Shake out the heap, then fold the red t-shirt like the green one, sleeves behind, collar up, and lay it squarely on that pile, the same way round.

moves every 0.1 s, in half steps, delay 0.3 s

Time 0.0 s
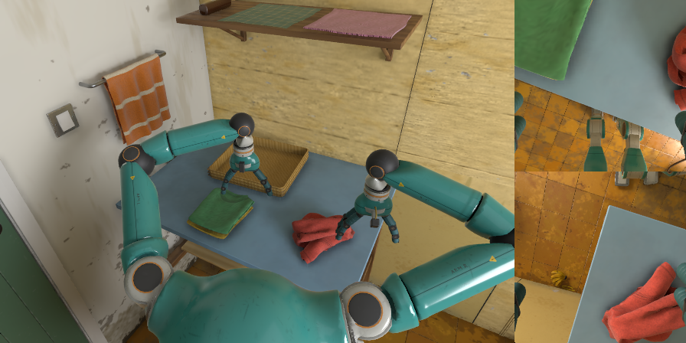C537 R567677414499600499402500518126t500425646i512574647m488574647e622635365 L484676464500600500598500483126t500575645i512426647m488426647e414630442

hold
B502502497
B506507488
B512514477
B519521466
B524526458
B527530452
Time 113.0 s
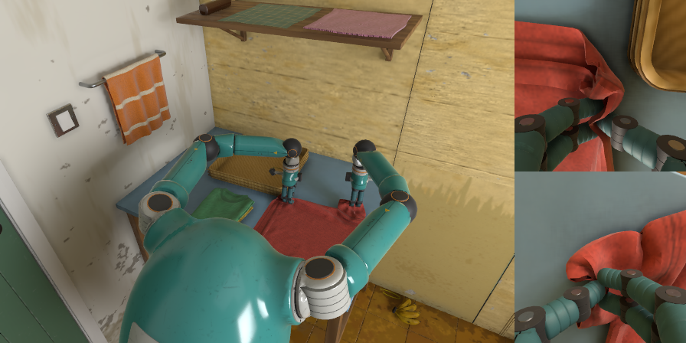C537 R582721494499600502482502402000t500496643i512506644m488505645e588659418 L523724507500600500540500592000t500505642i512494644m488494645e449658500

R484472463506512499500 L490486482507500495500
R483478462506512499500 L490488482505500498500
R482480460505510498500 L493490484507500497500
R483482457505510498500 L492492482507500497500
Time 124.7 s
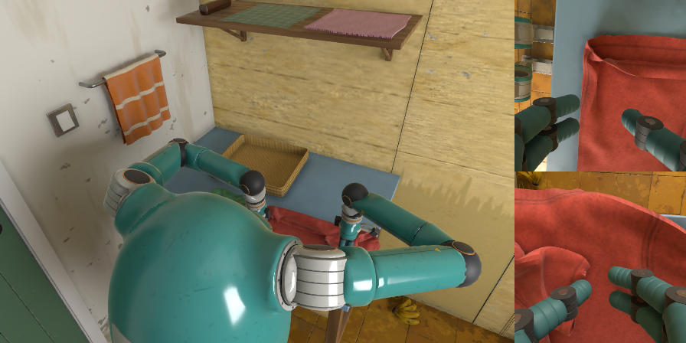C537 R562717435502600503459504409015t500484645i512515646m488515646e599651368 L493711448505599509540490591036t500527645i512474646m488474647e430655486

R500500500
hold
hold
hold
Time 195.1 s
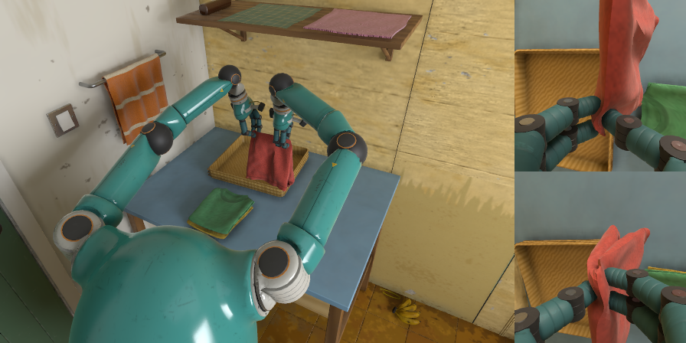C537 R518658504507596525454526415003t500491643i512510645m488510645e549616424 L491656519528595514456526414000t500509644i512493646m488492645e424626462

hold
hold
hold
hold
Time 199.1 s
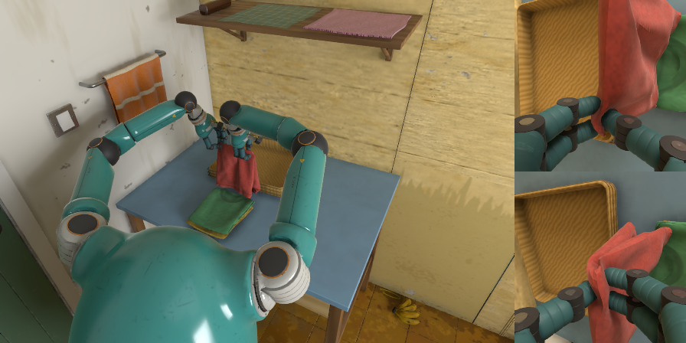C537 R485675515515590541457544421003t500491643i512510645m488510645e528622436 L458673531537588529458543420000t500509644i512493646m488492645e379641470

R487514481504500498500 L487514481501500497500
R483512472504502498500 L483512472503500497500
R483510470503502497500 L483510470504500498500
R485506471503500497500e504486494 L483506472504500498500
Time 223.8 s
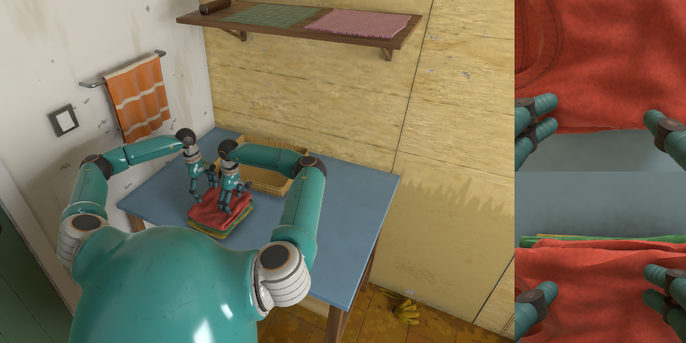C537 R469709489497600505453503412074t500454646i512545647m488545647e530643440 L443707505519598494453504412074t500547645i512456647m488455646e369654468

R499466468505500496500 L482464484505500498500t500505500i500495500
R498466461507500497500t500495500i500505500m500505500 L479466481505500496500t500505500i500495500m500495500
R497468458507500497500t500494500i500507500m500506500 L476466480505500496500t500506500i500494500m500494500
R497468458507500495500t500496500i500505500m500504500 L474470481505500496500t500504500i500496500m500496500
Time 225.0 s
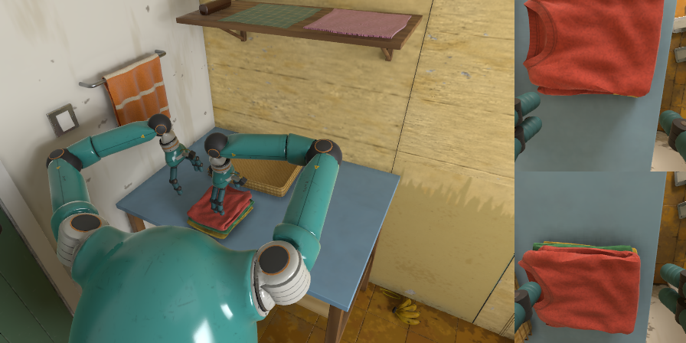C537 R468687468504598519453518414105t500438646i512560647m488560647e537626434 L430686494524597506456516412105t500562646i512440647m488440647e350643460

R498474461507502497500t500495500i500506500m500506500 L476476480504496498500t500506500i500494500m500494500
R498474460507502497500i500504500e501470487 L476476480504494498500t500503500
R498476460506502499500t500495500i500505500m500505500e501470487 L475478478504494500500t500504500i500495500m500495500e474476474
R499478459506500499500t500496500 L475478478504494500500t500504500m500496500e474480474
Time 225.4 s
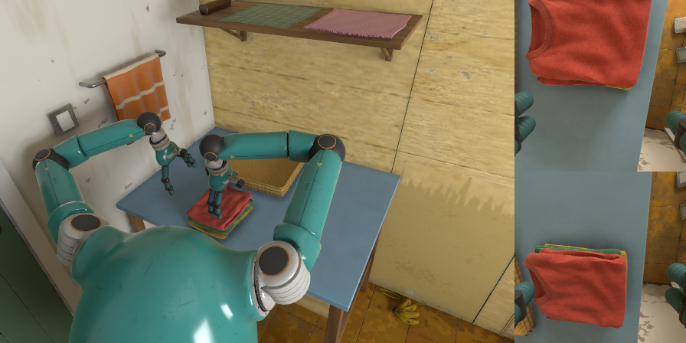C537 R468681459506597524453524415118t500432646i512567647m488567647e538621432 L425680490525596510459519411118t500568646i512433647m488433647e344640455

R500478461505500498500t500496500i500503500m500503500 L476480480502494499500t500504500i500496500m500496500e474482474
R500482465504502498500t500497500i500503500m500503500 L477488482502494499500t500503500e479488477
R497484473504502500500i500502500m500502500 L482488488
R498492481 L490492491500498500500
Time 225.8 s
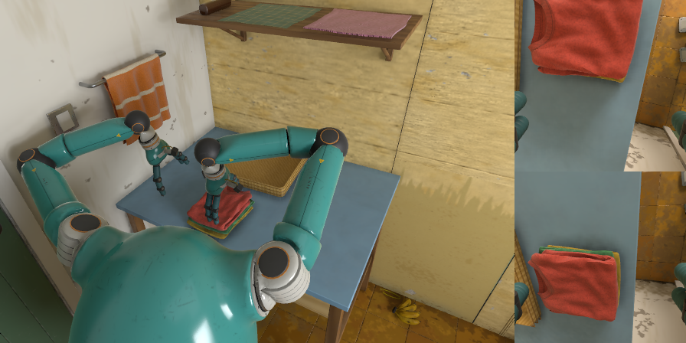C537 R468676450507596529452529417126t500427646i512572647m488572647e538615429 L420676485525596514464522409126t500573645i512428647m488427647e338636449

L496496495500498500500
hold
hold
hold
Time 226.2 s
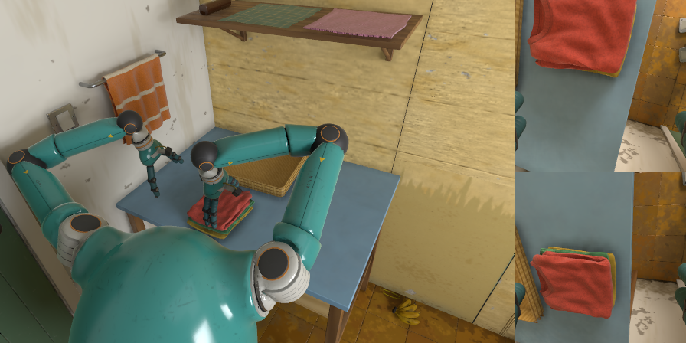C537 R467673446507595531452530418126t500425646i512574646m488574647e538612428 L417674483525596515466523409126t500575645i512426647m488426647e335634446

hold
hold
hold
hold
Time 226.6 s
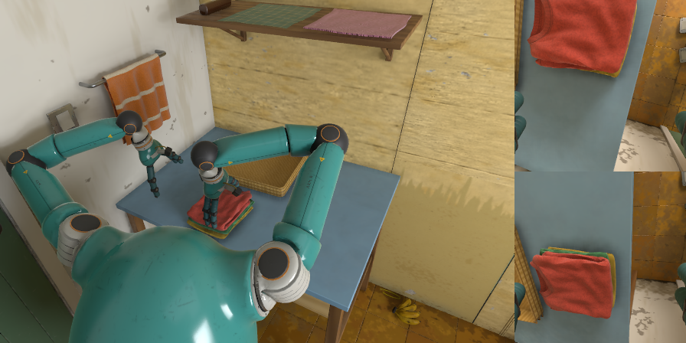C537 R467673446507595530452530418126t500425646i512574646m488574647e538612428 L417674483525596515466523409126t500575645i512426647m488426647e335634446

hold
hold
hold
hold
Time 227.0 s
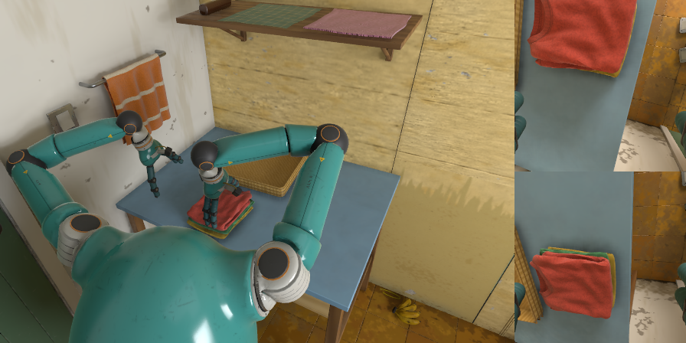C537 R467673446507595530452530418126t500425646i512574646m488574647e538613428 L417674483525596515466523409126t500575645i512426647m488426647e335634446

done
